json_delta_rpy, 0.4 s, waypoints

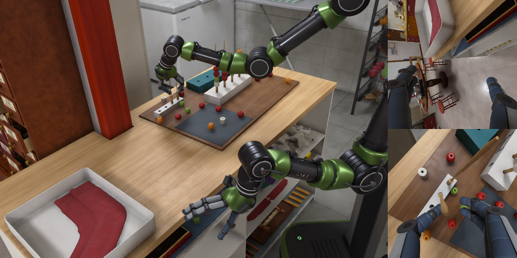R 712 -410 116, -21 -27 -94, -98 -3 22, 28, tips 0 -23 145, 12 22 146, -12 22 146. L 593 353 103, 78 20 -60, -58 -15 -80, 126, tips 0 75 145, 12 -74 147, -12 -74 147. Base. Camera 581 1011 861, 3 -83 -56, -100 0 -6

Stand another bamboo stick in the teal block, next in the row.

{"right": {"position": {"x": 19.3, "y": -5.0, "z": -10.4}, "rotation": {"roll": -0.1, "pitch": -0.6, "yaw": 0.1}, "thumb": {"thumb_x": 0.0, "thumb_y": 0.3, "thumb_z": 0.0}, "index": {"index_x": 0.0, "index_y": -0.2, "index_z": 0.3}, "middle": {"middle_x": 0.0, "middle_y": 0.3, "middle_z": 0.7}}, "left": {"position": {"x": -0.3, "y": 0.1, "z": 0.2}}}
